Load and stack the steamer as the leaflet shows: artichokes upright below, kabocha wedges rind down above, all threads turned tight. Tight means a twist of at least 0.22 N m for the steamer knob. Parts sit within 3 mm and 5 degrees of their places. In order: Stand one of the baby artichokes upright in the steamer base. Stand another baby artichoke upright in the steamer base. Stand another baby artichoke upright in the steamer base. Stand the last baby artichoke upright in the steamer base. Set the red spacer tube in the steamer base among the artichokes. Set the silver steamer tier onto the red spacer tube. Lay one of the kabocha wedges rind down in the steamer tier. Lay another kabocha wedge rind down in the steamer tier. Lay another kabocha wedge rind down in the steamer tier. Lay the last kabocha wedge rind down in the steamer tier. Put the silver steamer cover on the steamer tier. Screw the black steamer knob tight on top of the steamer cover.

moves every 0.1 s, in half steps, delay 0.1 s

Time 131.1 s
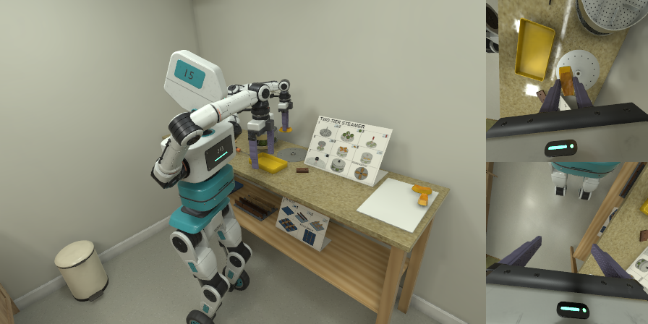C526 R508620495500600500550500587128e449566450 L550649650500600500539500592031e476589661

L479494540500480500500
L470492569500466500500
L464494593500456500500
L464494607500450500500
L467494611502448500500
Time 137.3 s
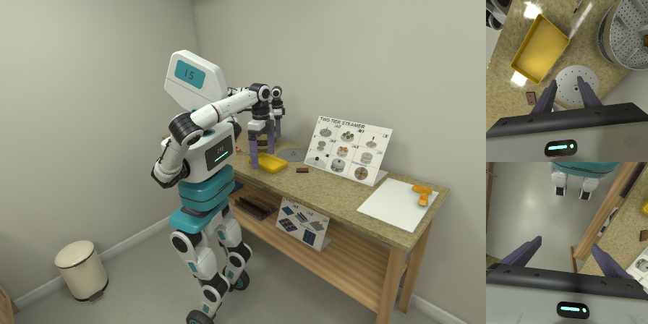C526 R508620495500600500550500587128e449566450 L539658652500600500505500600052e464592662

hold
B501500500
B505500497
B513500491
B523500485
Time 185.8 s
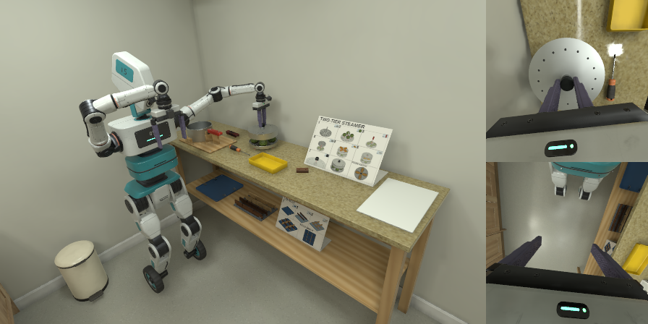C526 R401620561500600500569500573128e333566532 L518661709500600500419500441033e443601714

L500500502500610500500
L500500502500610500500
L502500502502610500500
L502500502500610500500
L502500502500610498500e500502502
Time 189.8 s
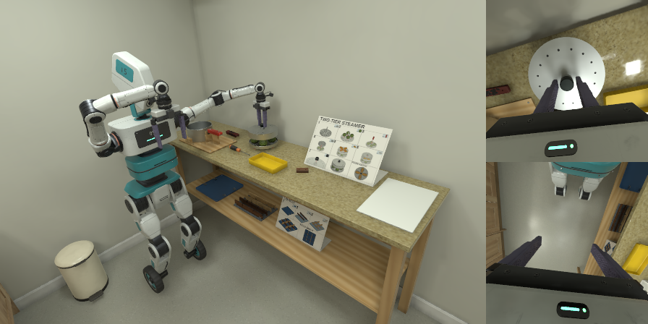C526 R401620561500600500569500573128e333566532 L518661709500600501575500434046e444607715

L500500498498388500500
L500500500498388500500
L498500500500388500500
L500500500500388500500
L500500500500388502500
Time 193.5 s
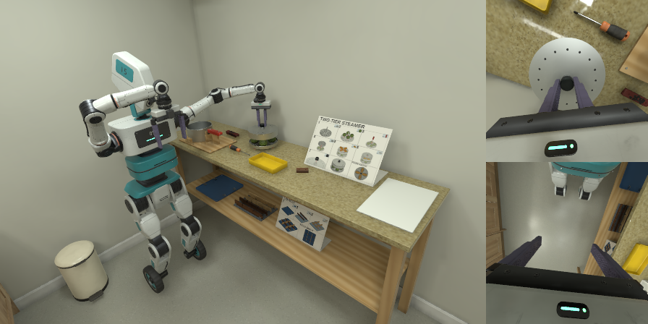C526 R401620561500600500569500573128e333566532 L517661709500600500412500548033e443604715

L502500500500614498500
L502500500500614500500e498500498
L502500500500614498500
L502500500500612498500
L502500500500612500500
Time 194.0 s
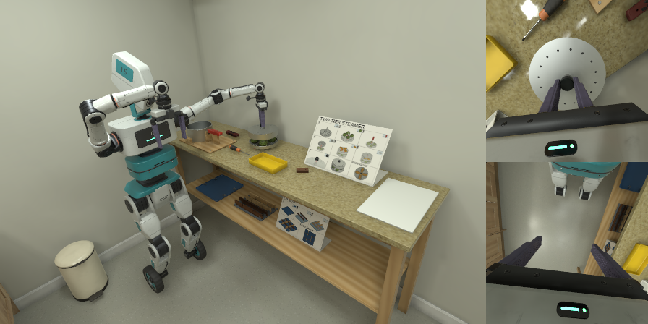C526 R401620561500600500569500573128e333566532 L517661709500600500502500600033e443606716

L502500500500614500500
L502500498500614498500
L502500498500614498500
L502500498500614498500e500498500
L502500498500614498500
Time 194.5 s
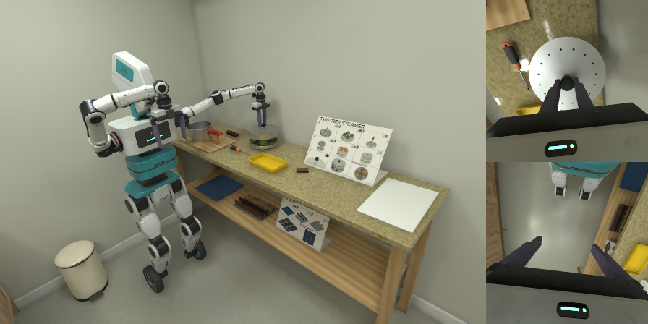C526 R401620562500600500569500573128e333566532 L517661709500600500590501545033e444606715

L502500498500614498500
L500500498500614498500
L500500498500614498500
L500500498500612498500
L500500498500612498500
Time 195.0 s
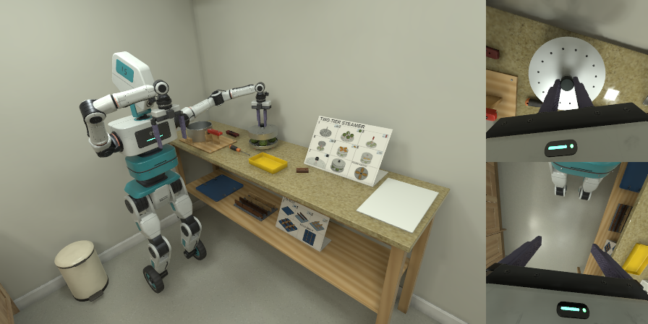C526 R401620561500600500569500573128e333566532 L518661709500600500581500441033e444607715

L500500498500614498500
L500500498498606500500
L500500498498566500500
hold
hold
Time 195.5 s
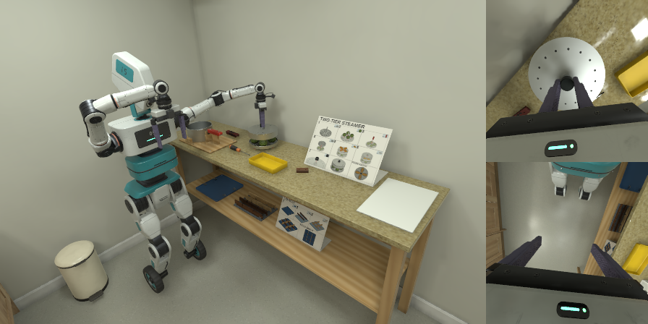C526 R401620561500600500569500573128e333566532 L518661709500600500511500401033e444608716

hold
L500500500500500500513
hold
hold
hold
hold
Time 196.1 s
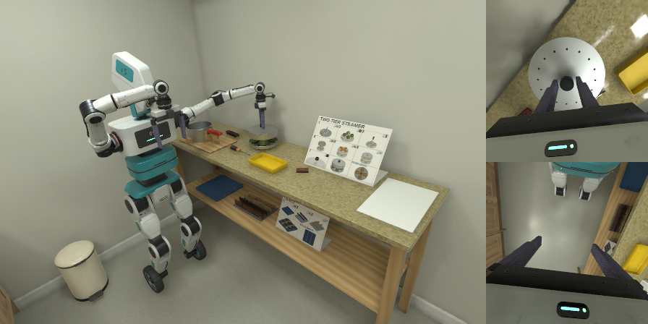C526 R401620561500600500569500573128e333566532 L518661709500600500511500401046e444608716

hold
L500500500500452500500
L500500500498404500500
L500500500498388500500e500490500
L498500500500386502500
L498498500500386502500
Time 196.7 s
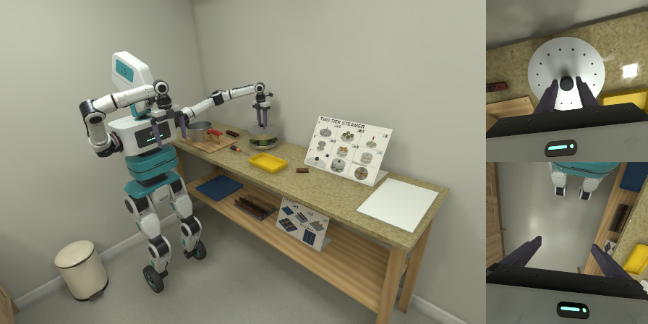C526 R401620561500600500569500573128e333566532 L518661709500600500579500439046e444607715

L500500500500386500500
L502500500500386500500
L500500500500388502500
L500500500500388502500
L500500500500386500500
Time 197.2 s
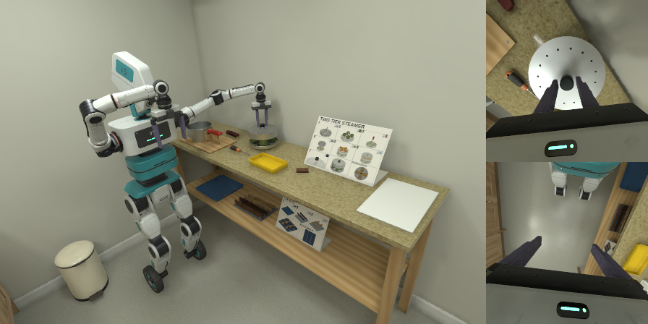C526 R401620561500600500569500573128e333566532 L518661709500600500591500541046e444606715

L500500500500386500500
L500500500498386500500e500492500
L500500500498386500500
L498500500500386502500
L498500500500388502500
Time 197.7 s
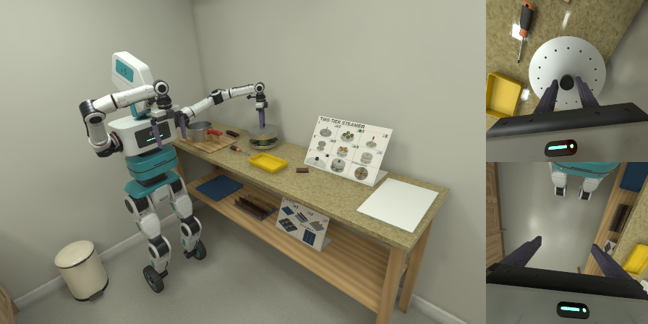C526 R401620561500600500569500573128e333566532 L518661709500600500504500600046e444605715

L500500500500388500500
L500500498498386500500
L500500500498386502500e500490496
L500500500498386502500
L500500500500386500500
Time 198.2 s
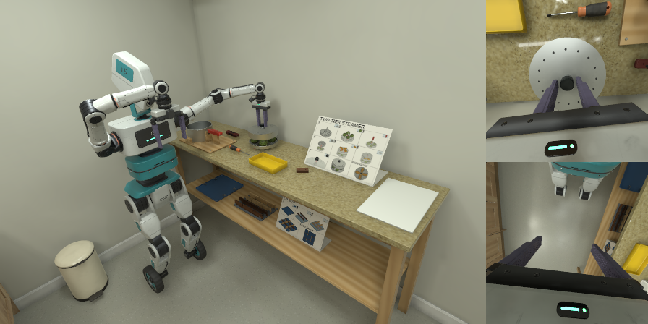C526 R401620561500600500569500573128e333566532 L518661709500600499413500550046e443604715

L500500500500386500500
L500500500500396500500e502486496
L500500500500436500500
L500500500500478500500
hold
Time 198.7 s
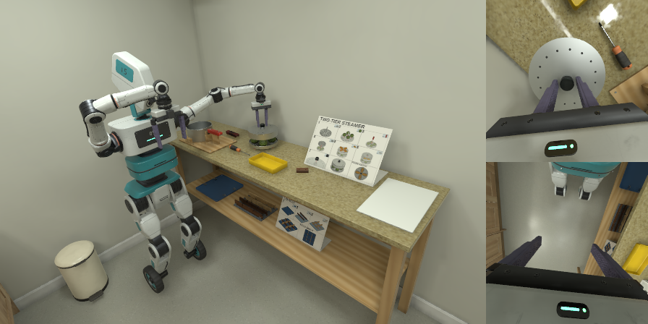C526 R401620561500600500569500573128e333566532 L518661709500600500402500480046e443602715

hold
L500500500500500500460
L500500500500500500460
L500500500500500500460
L500500500500500500460
hold
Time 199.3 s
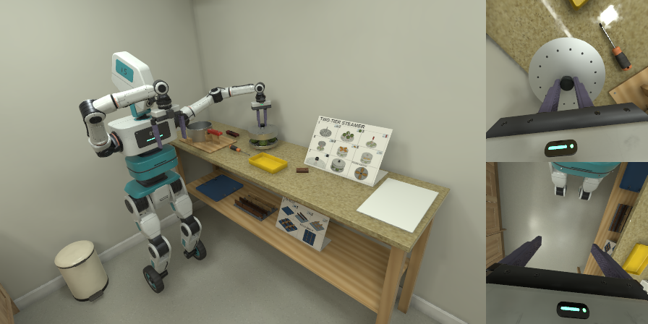C526 R401620561500600500569500573128e333566532 L518661709500600500402500479033e443602715

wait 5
L500500500500550500500
L500500500500598500500
L500500500500612500500
L500500500500612498500
L500500500500614498500
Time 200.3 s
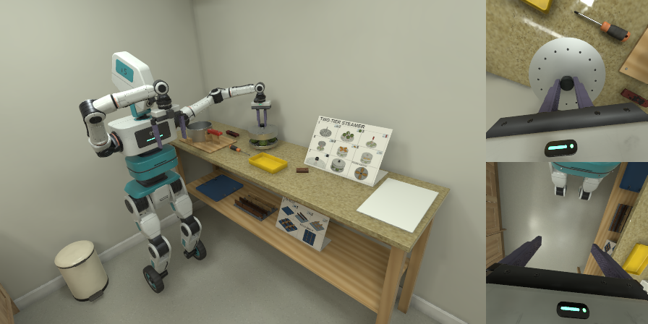C526 R401620561500600500569500573128e333566532 L518661709500600500412500547033e443604715

L500500500500614500500
L500500500500612500500
L500500500500614498500e500500502
L500500500500614498500
L500500500500614498500
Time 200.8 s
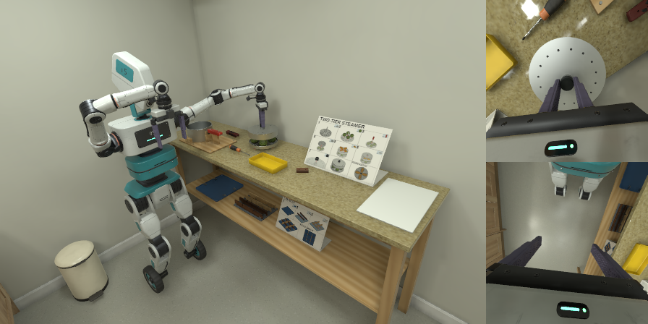C526 R401620561500600500569500573128e333566532 L517661709500600500501500600033e443605716

L500500500500614500500
L500500500500612500500
L500500500500612498500
L500498500500614498500
L500498500502614498500
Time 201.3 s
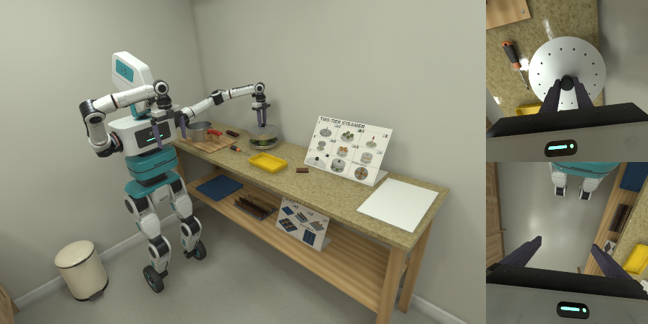C526 R401620561500600500569500573128e333566532 L518661709500600499589501546033e444607716

L500498500502614498500
L500498498500614498500
L500498498500614498500
L500498498500614498500
L500498498500614498500
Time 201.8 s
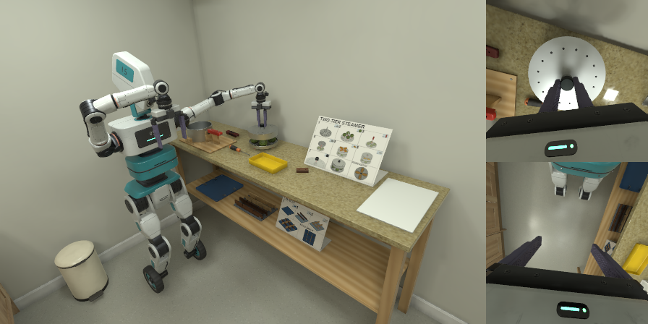C526 R401620561500600500569500573128e333566532 L518661709499600500581500442033e444608716

L500498498500612498500
L500498498498604498500e498498502
L500498500498566500500
hold
hold
